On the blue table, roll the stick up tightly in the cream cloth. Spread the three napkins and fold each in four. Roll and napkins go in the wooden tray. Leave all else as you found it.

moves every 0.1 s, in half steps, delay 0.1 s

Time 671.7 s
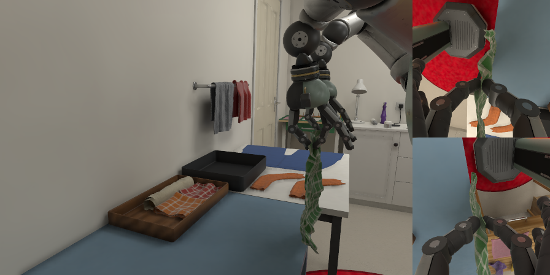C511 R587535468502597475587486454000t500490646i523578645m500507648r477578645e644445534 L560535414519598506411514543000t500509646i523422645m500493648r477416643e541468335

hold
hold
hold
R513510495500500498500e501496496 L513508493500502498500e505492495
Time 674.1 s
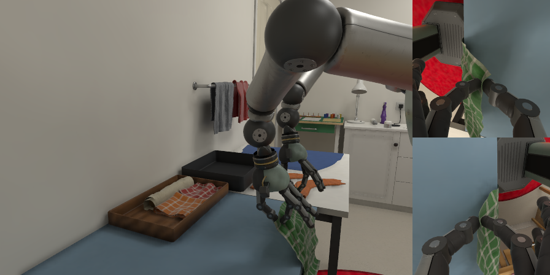C511 R570588478510596475587479454000t500490646i523578645m500507648r477578645e611478535 L542587422525597503412521543000t500509646i523422645m500493648r477416643e530486354

R448530525501500504500e477530488 L450530525
R448530525e478538490 L448530525501500504500
R450526525503502503500e479528488 L448526525501500504500
R454522522 L454522524501500504500
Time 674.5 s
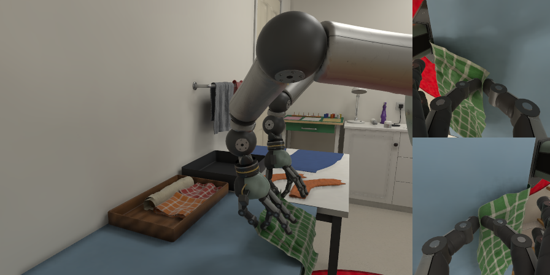C511 R558595483508597475587481454000t500490646i523578645m500507648r477578645e606484533 L530594428523597504412519544000t500509646i523422645m500493648r477416643e529490361

R461516518 L461516520
R472510514500500502500 L472510514
R484506510 L485506507502500502500
L495504503
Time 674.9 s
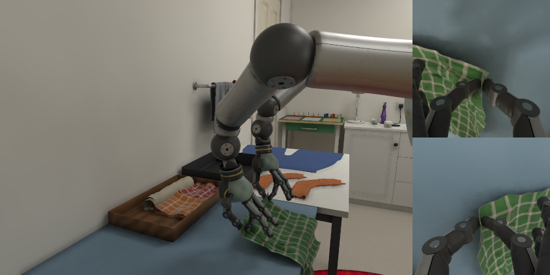C511 R550598487507597476587482454000t500490646i523578645m500507648r477578645e603487530 L522597432522597505412518544000t500509646i523422645m500493648r477416643e529491366

R500502500 L500502500500500502500
hold
hold
hold
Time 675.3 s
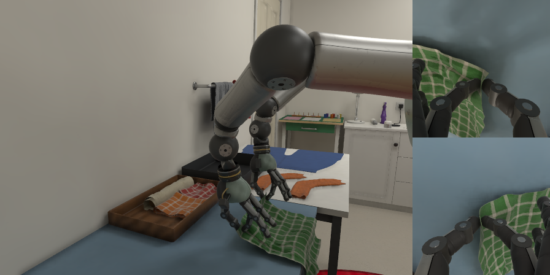C511 R549598487507597476587483454000t500490646i523578645m500507648r477578645e603487530 L521597432521598505412517544000t500509646i523422645m500493648r477416643e529491366

hold
R502500498 L502500500
hold
hold
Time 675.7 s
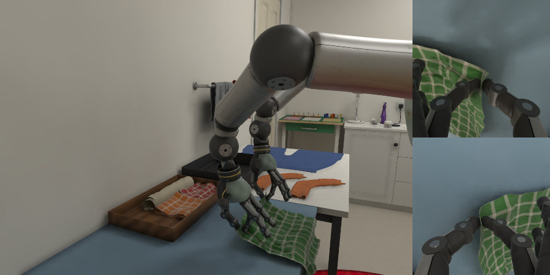C511 R549598487507597476587483454000t500490646i523578645m500507648r477578645e603487530 L521597432521598505412517544000t500509646i523422645m500493648r477416643e529491366

hold
hold
hold
hold
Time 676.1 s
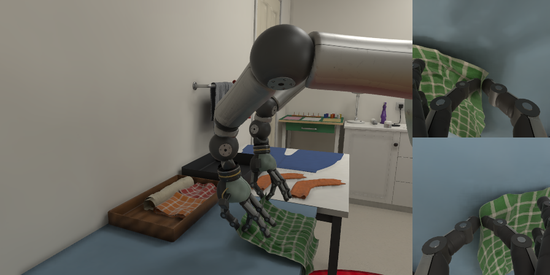C511 R549598487507597476587483454000t500490646i523578645m500507648r477578645e603487530 L521597432521598505412517544000t500509646i523422645m500493648r477416643e529491366

hold
hold
hold
hold
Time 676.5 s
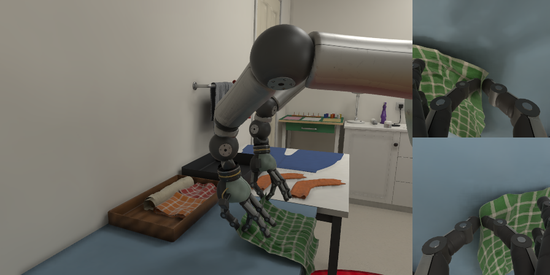C511 R549598487507597476587483454000t500490646i523578645m500507648r477578645e603487530 L521597432521598505412517544000t500509646i523422645m500493648r477416643e529491366

hold
hold
hold
hold
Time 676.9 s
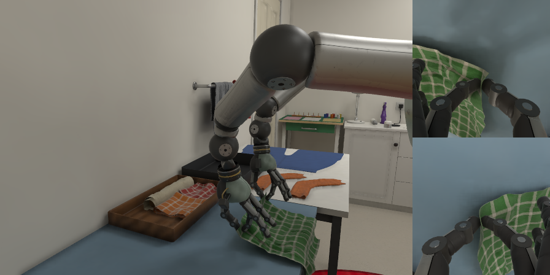C511 R549598487507597476587483454000t500490646i523578645m500507648r477578645e603487530 L521597432521598505412517544000t500509646i523422645m500493648r477416643e529491366

hold
hold
hold
hold
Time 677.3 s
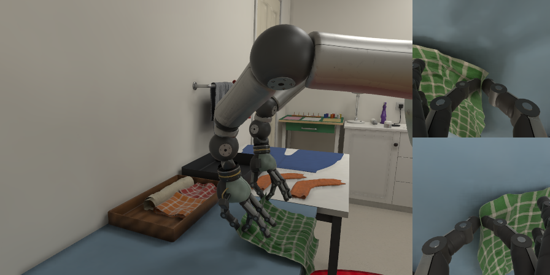C511 R549598487507597476587483454000t500490646i523578645m500507648r477578645e603487530 L521597432521598505412517544000t500509646i523422645m500493648r477415643e529491366

R493506504502500500500 L493504504
R482510510504498501500 L481510508498500502500
R470514514504498501500e479514478 L470514514
R461516518506500501500e477528478 L461516518499500504500
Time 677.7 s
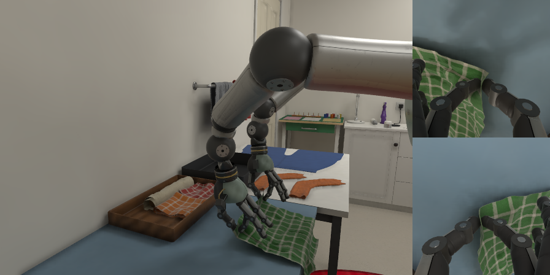C511 R545600489507597479587484454000t500490646i523578645m500507648r477578645e600488527 L517599434521598504411517543000t500509646i523422645m500493648r477415643e529492370

R457516521506500501500 L457518521
R459516521506498501500 L459518521499500504500
R459516521508498500500 L459514521497502507500
R459516519508500500500 L459514519497502507500
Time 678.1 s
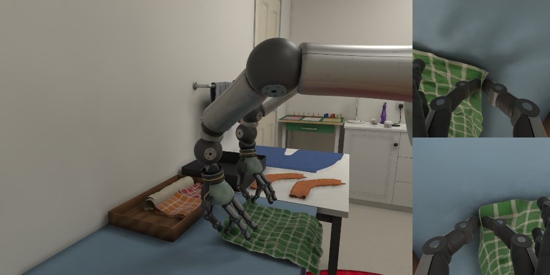C511 R535603494507598484588486454000t500490646i523578645m500507648r477578645e595493520 L507602439517598503411514544000t500509646i523422645m500493648r477415643e529495379

R461512517506500501500e473528459 L463514518497500505500
R466510515506500499500e473528459 L467510517497500505500
R472510514506500499500e475526458 L473508516497500505500
R478508511e480524465 L480508512497500505500
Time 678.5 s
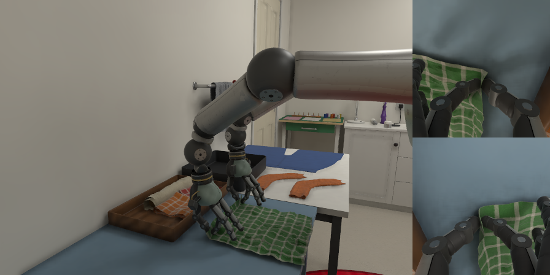C511 R527605498508599488588487453000t500490646i523578645m500507648r477578645e589499512 L499605443515599501411513544000t500509646i523422645m500493648r477415643e531498389

R487504507502500502500e489516478 L487504507e508518527
R493502504502500502500e492512483 L493502504e506516517
Re493510487 Le505512515
L502502500
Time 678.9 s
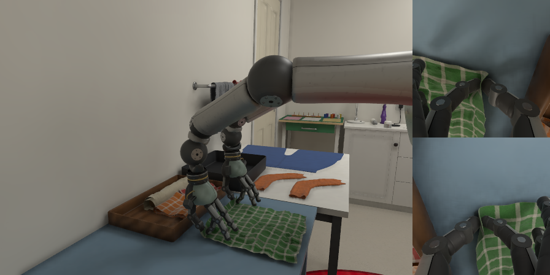C511 R525606499508599489588488453000t500490646i523578645m500507648r477578645e588502509 L497606444513599500411512544000t500509646i523422645m500493648r477415643e532501392

R502498502
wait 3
Rt500512494i500502499m500481490r500502499 Lt500488495i500498499m500519491r500497498
Rt500504497i500512494m500492495r500512493 Lt500497497i500489494m500507495r500489493
Rt500495499i500514492m500505498r500514492 Lt500506499i500486492m500495498r500483488
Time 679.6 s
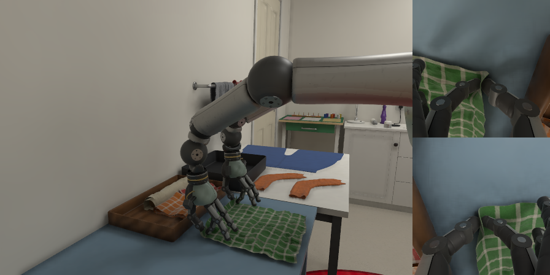C511 R524606499508599489588488453000t500490646i523580644m500507648r477580644e588502509 L497605444513599500411512544000t500509646i523419644m500493648r477415642e531501392

Rt500492499i500517490m500510498r500521486 Lt500509499i500481488m500490498r500485489
Rt500490500i500513491m500512499r500516489 Lt500511500i500484488m500489499r500491493
Rt500493500i500511491m500508500r500512491 Lt500507500m500492500
Rt500497500 Lr500496496
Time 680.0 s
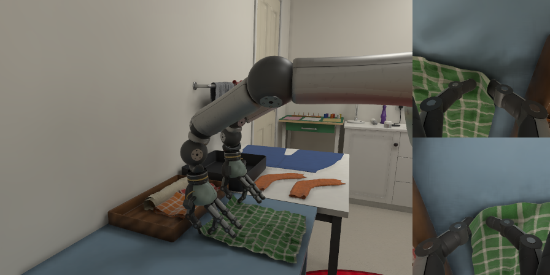C511 R524606499508599489588488453017t500482645i523598633m500517646r477601631e588502509 L497605444513599500411512544017t500518645i523401633m500483646r477401632e531501392

Lt500501500i500496496
Ri500502498 L502500500i500496496m500500501
R500502500i500505496 L500500500
R498502502 L498500500
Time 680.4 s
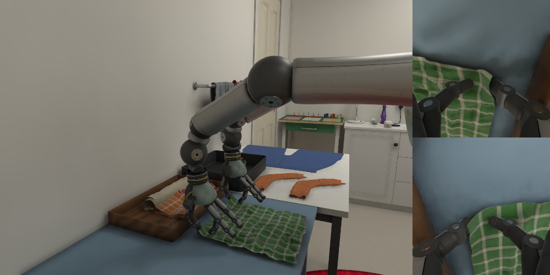C511 R524606499508599489588488453018t500481645i523597634m500517646r477603629e588502509 L496605444513599500411512544019t500519645i523402633m500482647r477398629e532501392

R499500504 L494502499m500501500
R497500507 L492500500i500496496
R498500509 L493498497
R498498511 L493496497
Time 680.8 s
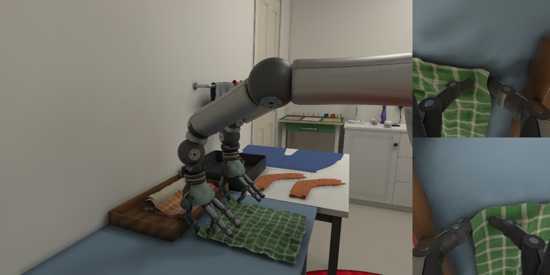C511 R523606501508599489588488453018t500481645i523601630m500517646r477603629e587502507 L494605444513599500411512544018t500519645i523402633m500483647r477398629e532501393

R500494510 L493496495
R504492509 L494492493i500496496
R504488511e500506498 L494486493
R508476507500506500500 L499476488498496500500
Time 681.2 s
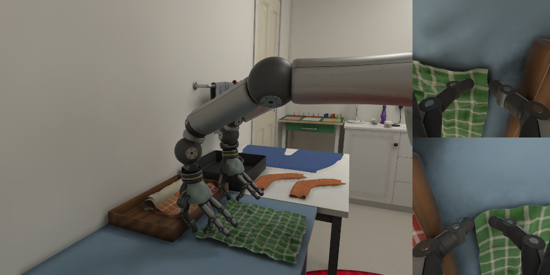C511 R522604503507599489588488453018t500481645i523602630m500517646r477603629e587502508 L492603443513599500411512544018t500519645i523402634m500483647r477398629e532500393

R513464501500516500500 L506464480496490501500
R512464499500518500500 L508466482496488501500i500496496
R510482498 L506482491
hold
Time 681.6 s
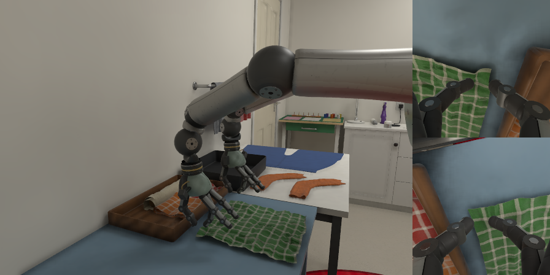C511 R524598503506599489583488445018t500481645i523602630m500517646r477603629e590499513 L493597440513599499408512538018t500519645i523403634m500483647r477398629e531496389

hold
hold
R504500499500502500500 Li500496497
hold
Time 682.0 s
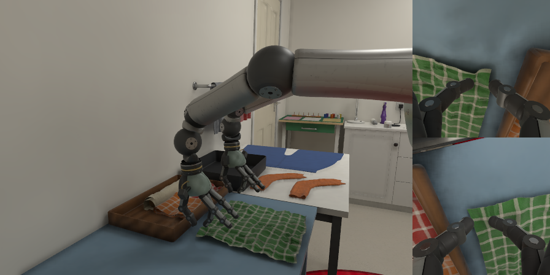C511 R524598504507599488582488445018t500481645i523602630m500517646r477603629e590499513 L493597440513599498408513538018t500519645i523403634m500483647r477398629e531496390

hold
L504500499i500496496
hold
Li500496497
hold
Rt500498500m500502500 L503500497t500502500m500498500
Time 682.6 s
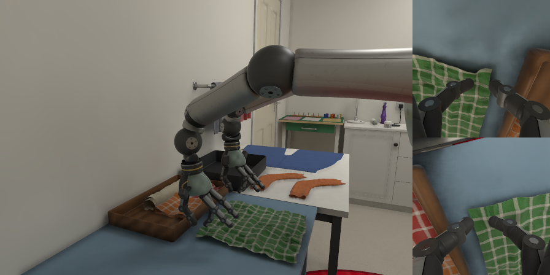C511 R524598504507599488582488444018t500481645i523602630m500517646r477603629e590499513 L493597440513599499408513538018t500519645i523400631m500483647r477398629e531496390

R506498499t500494500m500506500 L508496488500496502500t500505500i500499499m500495500
R506492499500504500500t500491500m500509500 L514490479498490502500t500508500m500491500
R508486498502508502500t500489500m500511500 L522482469498486500500t500511500m500489500
R510482498502510502500t500489500m500510500 L529476461498482500500t500511500m500489500
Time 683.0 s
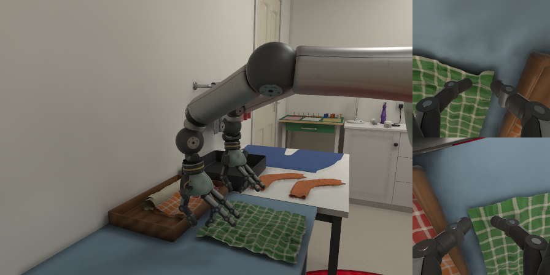C511 R524596503506599488581488443030t500476645i523602630m500523646r477603629e591497514 L495595437512599499406512533029t500524645i523398629m500477647r477398629e530493382

R510482500500510502500 L530474459498478502500
R510486498500510500500 L533478460498478502500
R508488498500512500500 L537484464498478500500
R506490499500512502500 L538488467498478500500
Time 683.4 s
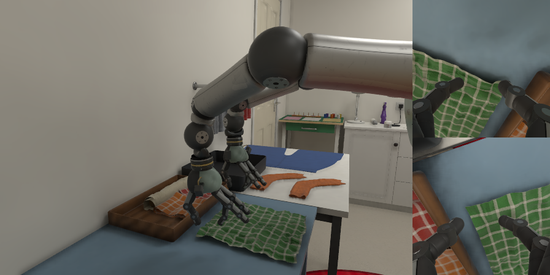C511 R526593503505599489576489436046t500467645i523602630m500531646r477603629e593495518 L501590428510599499402510517047t500533645i523398629m500468647r477398629e529490367

R508492498502512502500 L540492467498478502500
R508494498502512500500 L541494471498478502500
R505494497502512500500 L543496471498478502500
R505494497500512500500 L543496472500478502500
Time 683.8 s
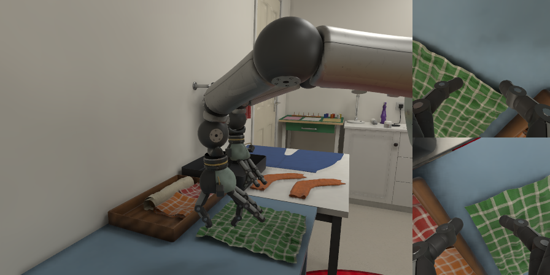C511 R526591503503599490570490429047t500466645i523602630m500532646r477603629e594494520 L509588421509600500400509500047t500533645i523398629m500468647r477398629e530490356

R505496497500512500500 L545496472500478502500
R505498497502512500500 L544496474500478502500
R503500497502510500500 L537498480500482500500
R504500499500506500500 L528502486498488500500
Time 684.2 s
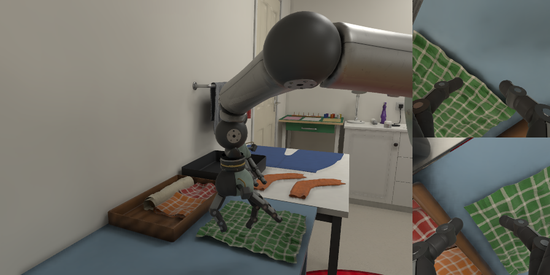C511 R527590502503600491563491423047t500466645i523602630m500532646r477603629e594494520 L519587415507600502402507483047t500533645i523398629m500468647r477398629e531491346

L515502495
R502502502
hold
hold
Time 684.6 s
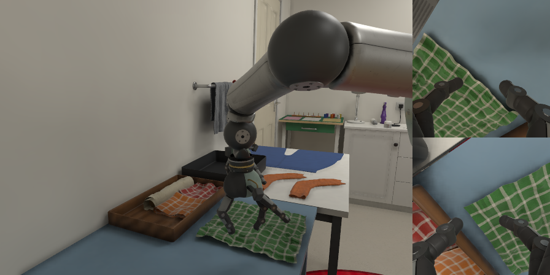C511 R527590502503599490562491422047t500466645i523602630m500532646r477603629e595495520 L521587414506600501402507480047t500533645i523398629m500468647r477398629e531491346

R504500499
L504500499
R501500496502506502500 L509500504500496500500
R497502486502512502500 L521502510500490500500
R493502475502520500500 L534502517500482500500e497496515
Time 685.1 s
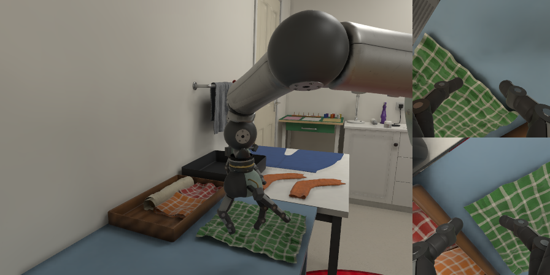C511 R526590501502600491559492420047t500466645i523602630m500532646r477603629e594495520 L522587414507600501403507478047t500533645i523398629m500468647r477398629e531491346

R488502464502530500500 L546502525500474502500e498484519
R485504458504534499500 L549504528500470502500e498482527
R487506458504534499500e477498460 L551504530498468502500
R485504456504534499500e477494460 L552504532498468502500
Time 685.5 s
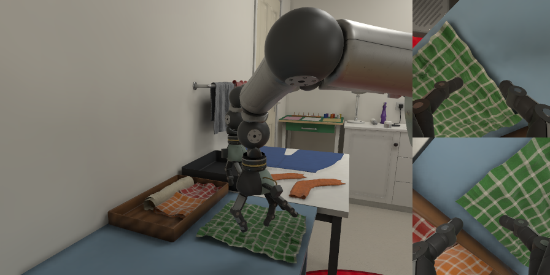C511 R523590493501600493540493409047t500466645i523602630m500532646r477603629e590496514 L532588420505600502409506459047t500533645i523398629m500468647r477398629e530488351

R485506460504536499500 L550508532500470500500
R486508462504536499500 L547510531500470500500
R484504464504536501500e483500457 L545506531500468502500
R487508466504534499500e480500453 L545510531498470502500
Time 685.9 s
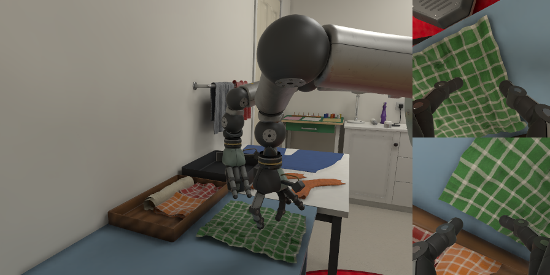C511 R519591484500600496513496401047t500466645i523602630m500532646r477603629e586497505 L542589427503600503421504438047t500533645i523398629m500468647r477398629e529491359

R487508466502534500500e482512455 L544512534498472500500
R487514468502534502500e484518454 L542516534498474500500
R487522468502536502500e484522454 L540522533498474502500
R488524470502534500500e485526446 L538526533498476502500
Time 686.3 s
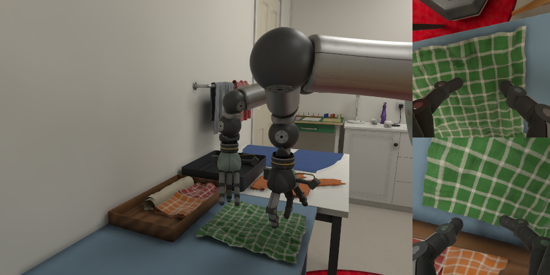C511 R515593477500600498487498401047t500466645i523602630m500532646r477603629e583500496 L551592434502600502436502423047t500533645i523398629m500468647r477398629e528493370

R490528471502532500500 L537530531498476500500
R489522476502530502500 L529524529498478500500
R492522481502526502500 L525524523500482502500
R495518487502518500500 L520520516500488502500
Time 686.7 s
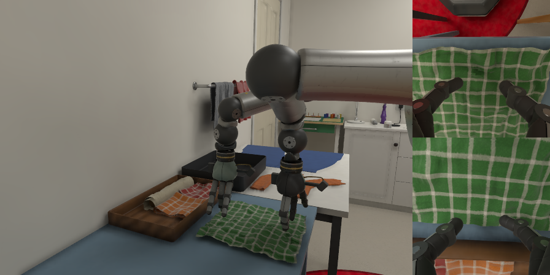C511 R512599471500600500463500407047t500466645i523602630m500532646r477603629e581507485 L558598440501600500451501413047t500533645i523398629m500468647r477398629e529499380

R498512490500512500500e495504468 L515514511500492500500
R501506496500506502500 L508508507500496500500
L503504503500498500500
R504500501500500500500
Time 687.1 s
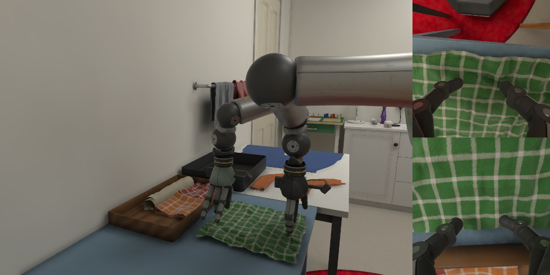C511 R511601469499600501456500410047t500466645i523602630m500532646r477603629e581507482 L560600442500600501456501410047t500533645i523398629m500468647r477398629e529501383

hold
hold
hold
hold
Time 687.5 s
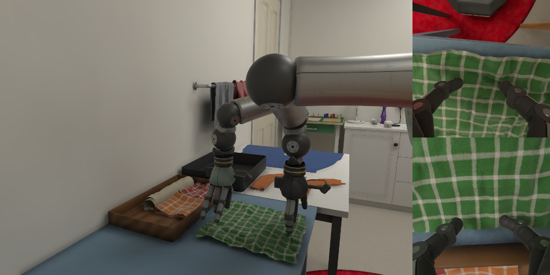C511 R511601469500600500456500410047t500466645i523602630m500532646r477603629e581507482 L560600442501600501456501410047t500533645i523398629m500468647r477398629e529501383

hold
R507502503 L502502502
hold
R506500501
hold
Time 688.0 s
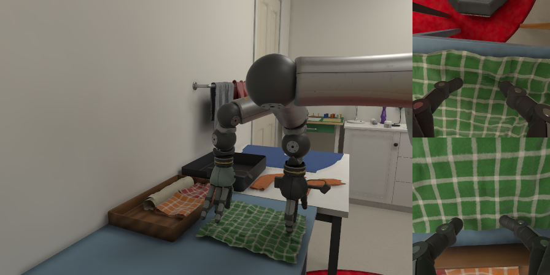C511 R511601469500600500456500410047t500466645i523602630m500532646r477603629e581507483 L560600443501600501456501410047t500533645i523398629m500468647r477398629e529501383

hold
R504510501 L502512498498506500500
R506520501 L501522496498512502500
R506522501 L502524498
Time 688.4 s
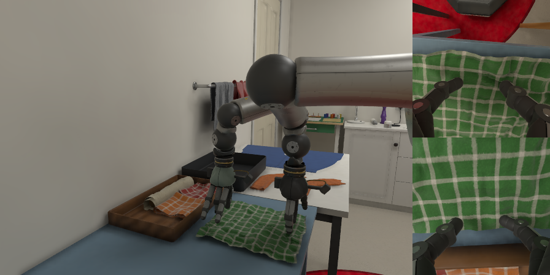C511 R511603469500600500456500410047t500466645i523602630m500532646r477603629e581508482 L560602442500600500453500412047t500533645i523398629m500468647r477398629e530502383

R504520501 L502520500
R504518501 L502518502
R504514499 L502516502
R504512499 L502514500
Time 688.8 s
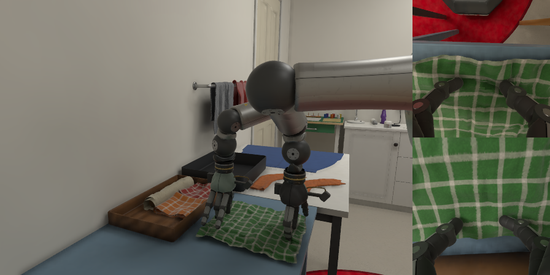C511 R511607470500600501456500410047t500466645i523602630m500532646r477603629e581511480 L560606442500600500451500413047t500533645i523398629m500468647r477398629e530504384

R504510501 L502510500
L502506502
Rm500501501
R504506501
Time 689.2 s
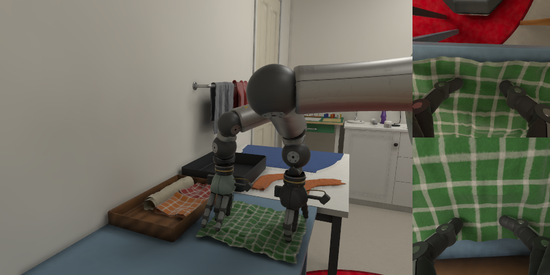C511 R511608469500600500456500410047t500466645i523602630m500531646r477603629e581512480 L560608442500600500451500413047t500533645i523398629m500469646r477398629e530505384

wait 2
R504506501t500502500m500500501 L500504498t500498500m500501500
R504506499t500505500m500496501 L499504496t500495500m500504500
R503506497 L499504494
R503506497t500505500m500496501 L499504494t500495500
